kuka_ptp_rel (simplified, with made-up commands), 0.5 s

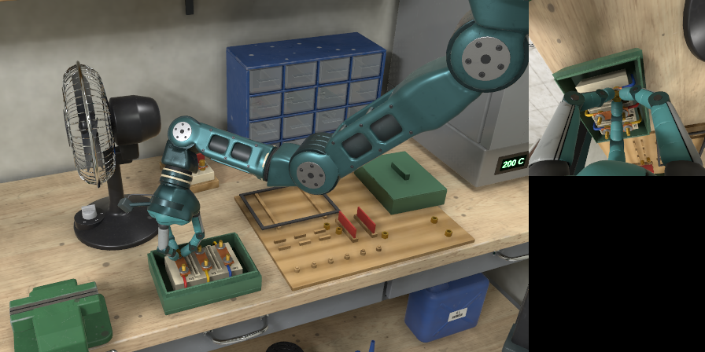R joints -11 37 59 40 -95 94, 555 166 72, 0 -1 -100, 21 -98 1, 9, tips 0 -13 150, 11 7 150, -11 6 151. Torso joints 824. Base. Camera -111 836 833, 48 -70 -53, -82 -57 2

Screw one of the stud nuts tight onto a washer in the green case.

PTP_REL {A1 -1.51, A2 -6.85, A3 12.38, A4 -7.86, A5 13.86, A6 28.13}
GRIP(10.8)
SET_thumb({thumb_x 0.0, thumb_y -7.0, thumb_z 2.9})
SET_index({index_x 9.3, index_y 5.0, index_z 3.9})
SET_middle({middle_x -12.0, middle_y 6.6, middle_z 5.9})
